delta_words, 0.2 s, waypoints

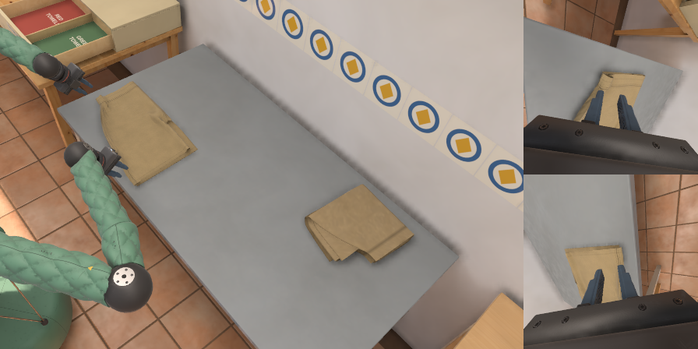R -385 1285 982, 41 83 39, -60 56 -57, 26. L -596 1282 1385, 41 83 39, 60 -56 57, 26. Base. Camera 1389, 7 79 61, 100 -9 0

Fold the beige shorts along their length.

R right 0 L right 0 B509497500
